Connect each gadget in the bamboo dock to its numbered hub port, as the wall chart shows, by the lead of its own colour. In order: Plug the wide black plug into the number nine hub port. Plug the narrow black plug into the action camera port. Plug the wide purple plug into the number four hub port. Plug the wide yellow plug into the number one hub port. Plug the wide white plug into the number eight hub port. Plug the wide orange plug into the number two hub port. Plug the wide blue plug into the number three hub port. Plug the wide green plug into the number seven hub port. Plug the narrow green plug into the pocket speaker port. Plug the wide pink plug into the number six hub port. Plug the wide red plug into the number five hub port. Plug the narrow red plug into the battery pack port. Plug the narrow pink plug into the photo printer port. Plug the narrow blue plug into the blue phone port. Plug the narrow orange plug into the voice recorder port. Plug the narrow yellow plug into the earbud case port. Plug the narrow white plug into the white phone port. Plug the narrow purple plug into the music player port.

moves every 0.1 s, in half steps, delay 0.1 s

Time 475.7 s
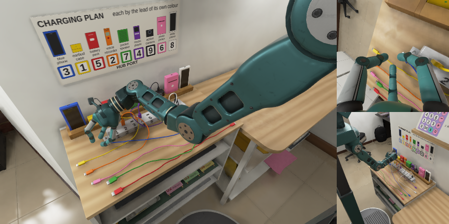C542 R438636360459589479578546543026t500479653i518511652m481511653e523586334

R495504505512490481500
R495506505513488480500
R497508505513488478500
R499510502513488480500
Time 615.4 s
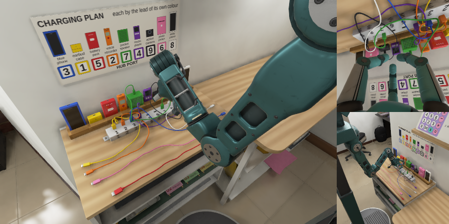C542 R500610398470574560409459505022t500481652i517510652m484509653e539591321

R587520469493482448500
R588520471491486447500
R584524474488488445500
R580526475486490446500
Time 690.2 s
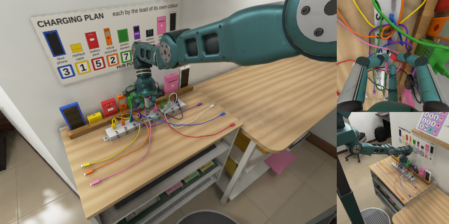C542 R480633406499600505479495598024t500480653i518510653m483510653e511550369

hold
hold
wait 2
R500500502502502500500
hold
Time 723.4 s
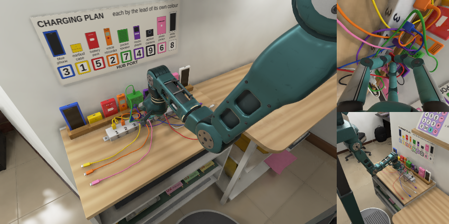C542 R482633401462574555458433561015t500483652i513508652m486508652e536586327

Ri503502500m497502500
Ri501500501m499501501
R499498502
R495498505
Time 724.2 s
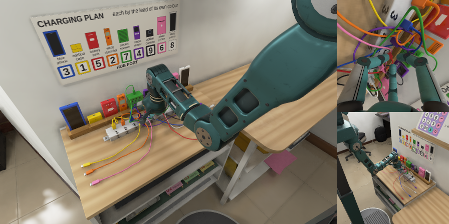C542 R481633402462574555458433561021t500481652i516509653m483510653e535586329

R497500503
hold
hold
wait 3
R499498504490502494500t500498500i501501500m499501500
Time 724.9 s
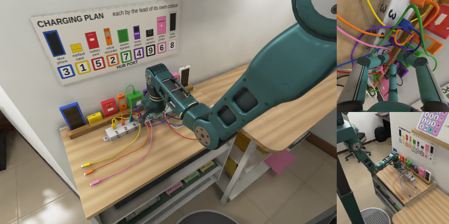C542 R480632403462574556458433561021t500481652i516509653m483510653e534585329

R498498507482504488500
R495500512478508485500
R493504512473510484500
R493504514473512482500
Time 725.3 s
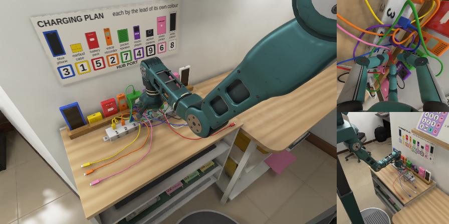C542 R480633404471584546456445571024t500480652i517510653m482510653e530582336

R493504514473512482500
R493502512471514485500
R494498510470518487500
R498492507472520489500
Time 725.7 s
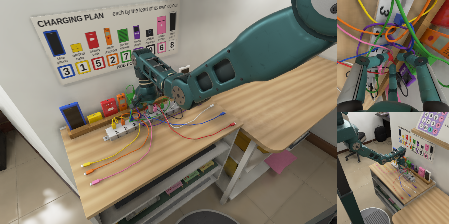C542 R479634407487596527460470587024t500479652i517510653m482510653e518566354

R499484504477524489500
R500478502480528493500
R502472500480528495500
R504470499483528496500
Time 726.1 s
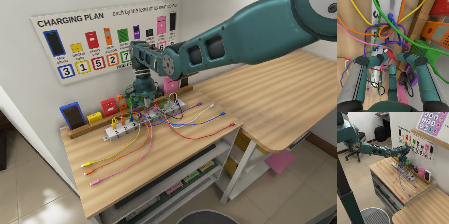C542 R479630407496599514474485596024t500479652i517510653m482510653e513556362

R502470501485528498500
R502476500487524499500
R502480501489520499500
R504486501494516500500e500480515
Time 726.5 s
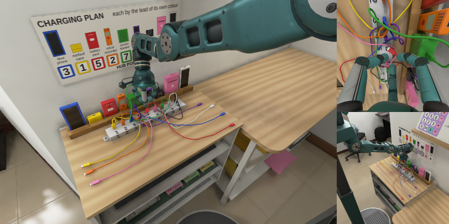C542 R479625407500600504493496600024t500479652i517510653m482510653e512545369

R502490501496510501500e505498505
R501498498498504500500
hold
hold
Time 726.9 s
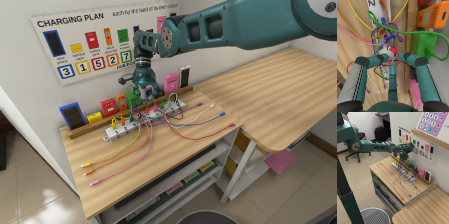C542 R480623407500600501500499600024t500479652i517510653m482510653e512542371

hold
hold
R500498500
hold
hold
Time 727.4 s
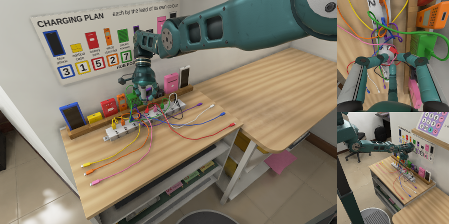C542 R480623407500600501500499600024t500479652i517510653m482510653e512543371

hold
R500506500e495494505
R500518500e497506505
R500534500e497520505
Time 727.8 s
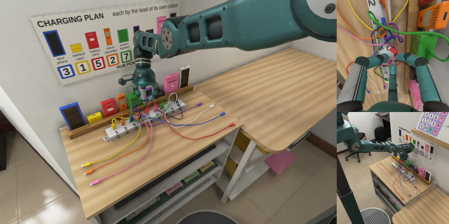C542 R480624407500600501500499600024t500479652i517510653m482510653e512542371

R500546500e497530505
R499548502e499538502
R499544502e500544500
R498532500e503550497
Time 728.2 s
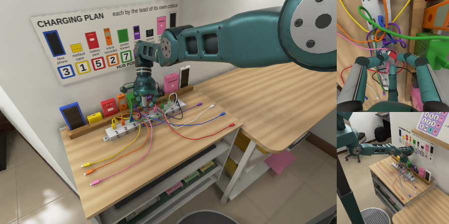C542 R480634407500600501500499600024t500479652i518510653m482510653e512549372

R500514500e501534498
Re500512498
hold
hold
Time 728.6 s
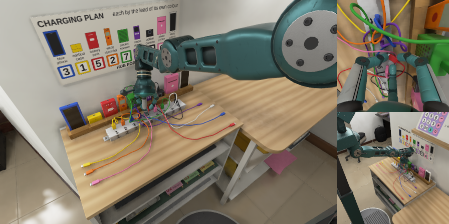C542 R480636407500600501500499600024t500479652i517510653m482510653e512555371

hold
R500502498e503514495
R501502496m500500499
hold
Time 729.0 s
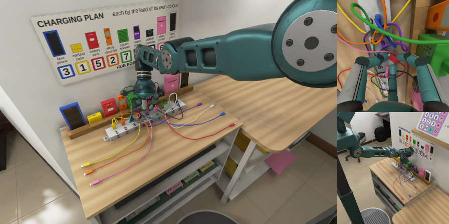C542 R480636407500600501500499600024t500479652i517510653m482510653e512556371

hold
hold
Rm499500501
R500504500
R500508500e500506502
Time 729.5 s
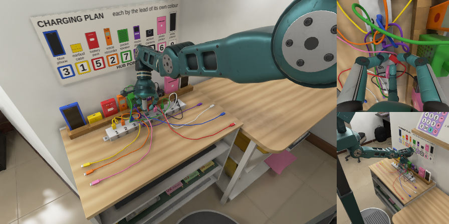C542 R480637406500600501500499600024t500479652i518510653m483510652e513559370

R500510500e500512500
R500508500e500510500
hold
hold
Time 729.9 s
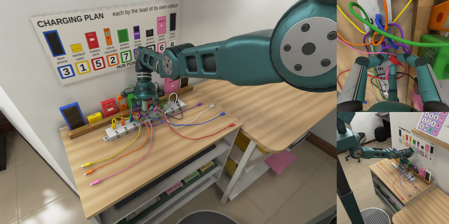C542 R480638406500600501500499600024t500479652i518510653m482510652e513560370

hold
R500504498
hold
hold
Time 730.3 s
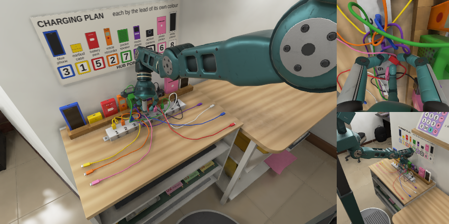C542 R480638406500600501500499600024t500479652i518510653m482510652e513560370

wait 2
R502504500t500505500i495497500m504498500
hold
Rt500499500m504498500
Rt500503499i496497498m505497498
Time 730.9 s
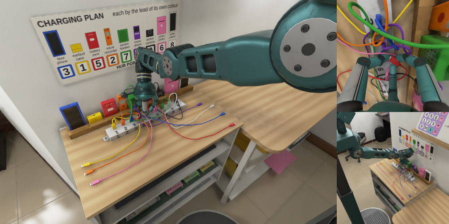C542 R480638406500600501500499600019t500483652i515509653m484509653e513560370

Rt500506497i491495495m509495495
R500502498t500508497i491495495m509495495
R500502498m509495496
hold
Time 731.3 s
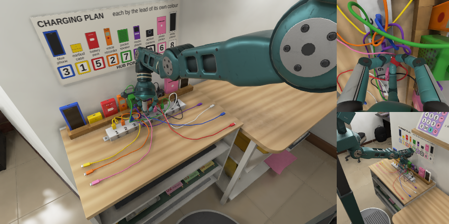C542 R480638406500600501500499600014t500486651i513508652m486508652e513561369

hold
R500498500e497492503
R500486500e499478502
R500468500e500464502
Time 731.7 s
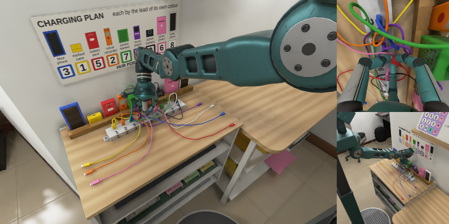C542 R480638406500600501500499600013t500487650i513508652m486508652e513560370

R500452500t500501500e502460500
R502448500e503464495
R501450498e501464498
R500460500e499450502
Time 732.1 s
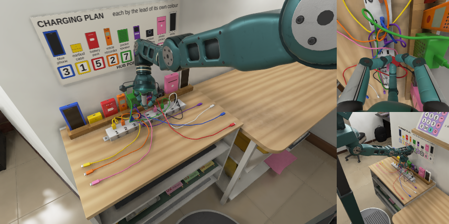C542 R480629406500600501500499600012t500489650i513508652m486508652e513552369

R498476500e495456505
hold
hold
hold
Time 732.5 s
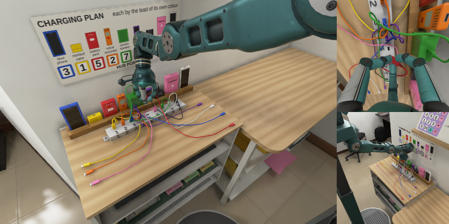C542 R480623406500600501500499600012t500489650i513508652m486508652e513544370

hold
R503496497498508499500
R505494495493518498500
R506494490489526497500
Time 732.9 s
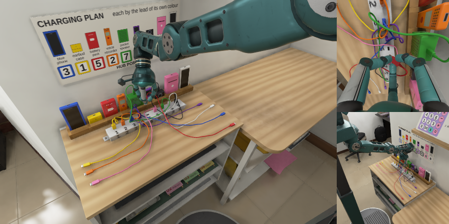C542 R480623406500600501502499600012t500489650i513508652m486508652e513545369

R505494488485534498500
R505494478477540500500
R501494471472546503500
R493500463468546510500
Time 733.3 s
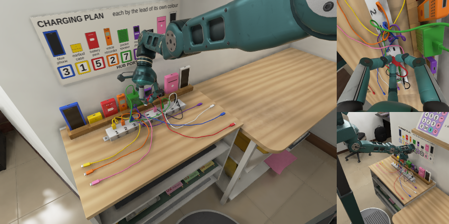C542 R481622401500599486531514594012t500489650i513508652m486508652e517546372

R482504455468542519500
R474506447470536528500
R469510436475528539500
R469510427486518549500
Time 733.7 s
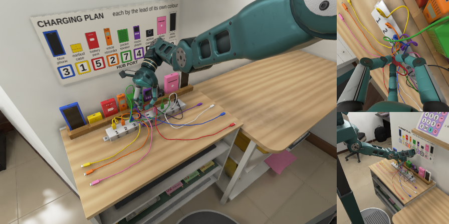C542 R476622390477591466552541575012t500489650i513508652m486508652e526562363

R469510419497510554500
R469510413508508556500
R466510416516508556500
R459516430522510552500
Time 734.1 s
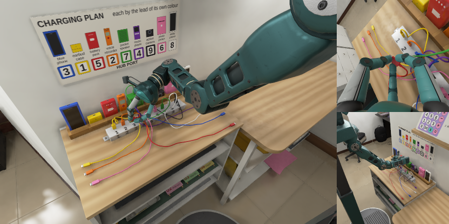C542 R469624375445577468540558571012t500489650i513508652m486508652e534577347

R452526448524514545500
R453540471522516538500
R460546490518516529500
R473542499512512522500
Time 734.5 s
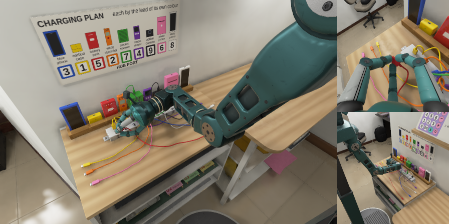C542 R458628364420558486528556578012t500489650i513508652m486508652e539586330

R484532504508508515500
R491520506504504507500
R495512505
R496508507
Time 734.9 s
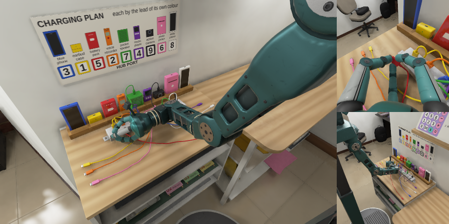C542 R454635365413549495526555579012t500489650i513508652m486508652e538585332

R496508507
R495508505
R497506505
R497506505
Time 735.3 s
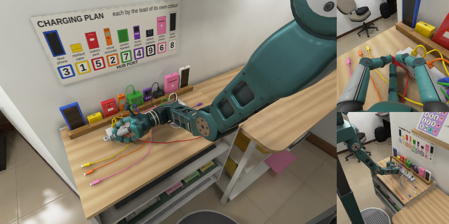C542 R453637366413549495526555579012t500489650i513508652m486508652e536584335

R497506505
hold
R499502502
R499504502
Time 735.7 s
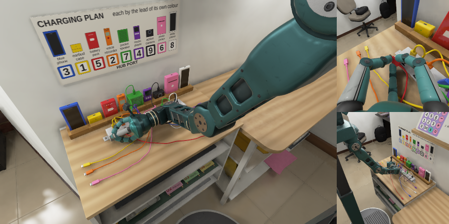C542 R452638367413549495526555579012t500489650i513508652m486508652e534583337

R499504502
hold
hold
hold
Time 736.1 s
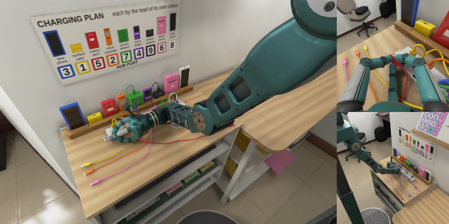C542 R452639368413549495526555579012t500489650i513508652m486508652e534582338

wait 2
Rt500499501i494496497m506496497
R499502502t500500501i492495496m508495496
Rt500501500
R497504503t500501499
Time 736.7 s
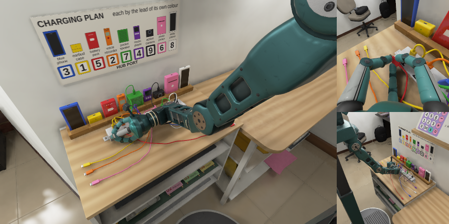C542 R452639368413549495526555579012t500489650i513508652m486508652e534582338

R497504505
R497504505
hold
hold
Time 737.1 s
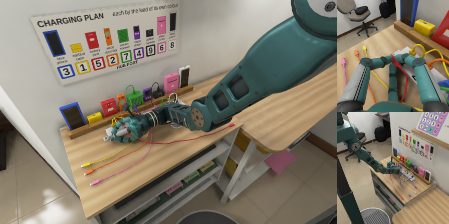C542 R451640368413549495526555579011t500490650i513508652m486508652e533581340

hold
hold
Rt500499500i493496496m507496496
R499504502t500498501i494497497m506496497
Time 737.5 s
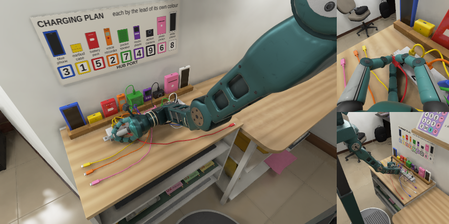C542 R451640368413549495526555580011t500490650i513508652m486508652e532581340

Ri495497498m505497498
R499504502t500498501i496498498
Rt500498501m504498498
R497504503i497498499
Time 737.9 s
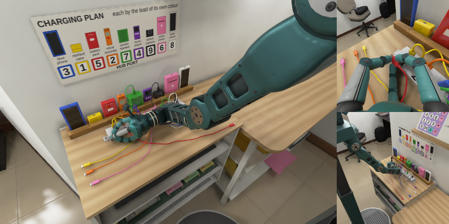C542 R451640368413549495526555580013t500488650i513508652m486508652e532580341

Rm503498499
Rm503498499
R499502502
Rt500499501
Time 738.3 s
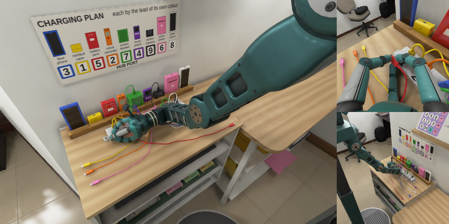C542 R451640369413549495526555580014t500487651i514508652m486508652e532580342

hold
R499502502t500499500i497498499
Rm503498499
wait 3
Rt500506497i489494494m511494494
Rt500515492i478488486m522487486
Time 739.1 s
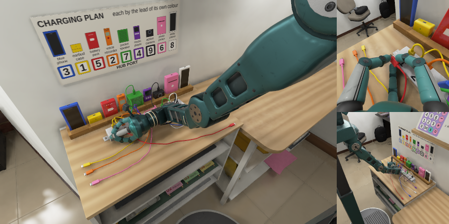C542 R451640369413549495526555580015t500485651i514508653m485508652e531579342

Rt500523486i469482475m532482475
Ri469482475m532482475
Rt500512493i468482474m532482475
Rt500510494m532482474
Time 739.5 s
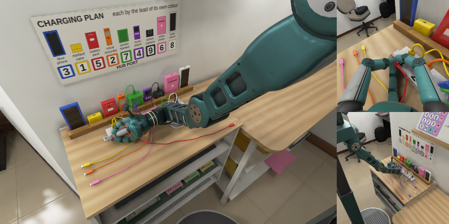C542 R451640369413549495526555580005t500497645i512507652m487508652e531579342

Ri468482473m532482474
Ri468482473m532482474
Rt500509495i467482473m532482474
R500500500
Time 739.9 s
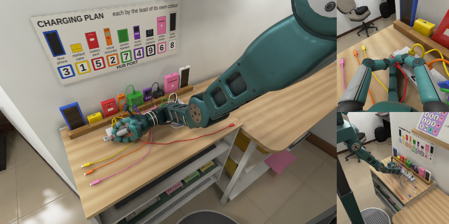C542 R451640369413549495526555580004t500498645i512507652m487508652e531579342

R501496498t500508495i467482473m533483474
R503494495i467483473m533483474
R504492493i467483473m533483474
R504492493i467483473m533483474
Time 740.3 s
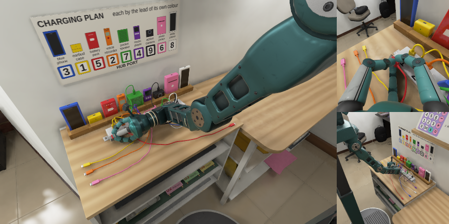C542 R452639368413549495527555579004t500498645i512507652m487508652e533581340

R505494495i467483473m533483474
Ri466483472m534483473
R500500500i466483472m534484473
Ri466483472m534484473
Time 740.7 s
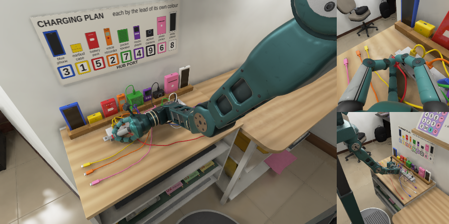C542 R452638367413549495527555579004t500498645i512507652m487507652e535583337

Rt500507495i466484472m534484473
Ri466484472m534484473
Ri466484472m534484473
Rt500507496i466484472m534485473
Ri466484472m534485473
R502492500504498499500i465484472m535485473
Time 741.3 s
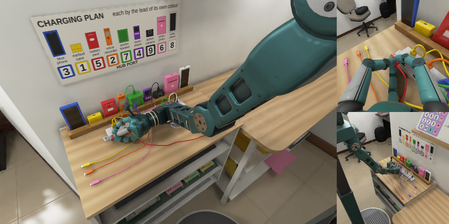C542 R452638367413549495526555579004t500498645i512507652m487508652e534582337

R505474497508492498500i465484472m535485473
R514456497515488494500i465485472m535485473
R525444500524486490500t500506496i465485472m535485472
R535440508533486485500i465485471m535485472
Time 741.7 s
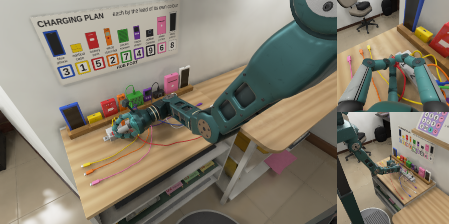C542 R454632367415553494523546586004t500498646i512507652m487507652e537585333

R544442518543486481500i465485471m535485472
R551452528548490479500t500506497i465485472m535485473
R552466534550492479500i465485473m535486473
R551480537550492477500t500505497i465485472m535486472
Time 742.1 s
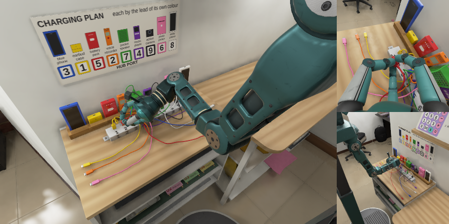C542 R465621372424565507519513597004t500498646i512507652m487507652e542587327

R551490539550492477500i465485472m535485472
R549500539549490475500t500505497i465485472m536485472
R547510540546488472500i465486472m535486472
R541516539544486470500t500512492i468482475m532482475
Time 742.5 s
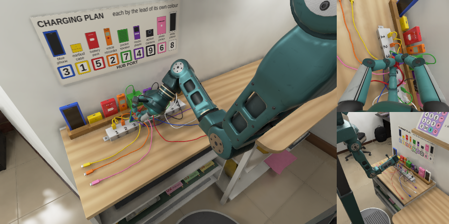C542 R476620381435571528511473596004t500498646i512507652m487507651e544588324

R537522538543484466500
R528526536538480463500
R519530534534478462500
R509528535529478462500
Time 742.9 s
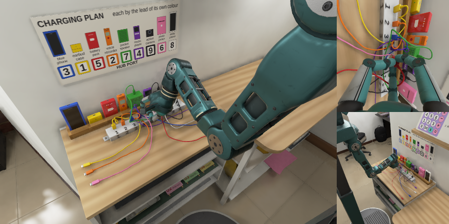C542 R484625389449575542488446583004t500498645i512507652m487507652e543588324

R499526535526478463500
R490524534519482468500i468481474
R483522531514488474500
R482518527510492481500
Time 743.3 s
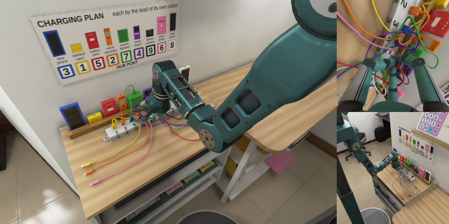C542 R483631398463579549459439568004t500499645i512507652m487507652e536586329

R488512518503496489500
R496506509501500496500
R499502502
hold
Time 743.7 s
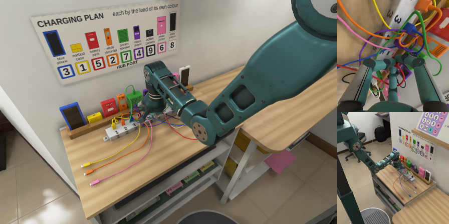C542 R482633401466580550455440566004t500499645i512507652m487507652e533584331

hold
hold
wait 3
R502504500500498500500
R502510500
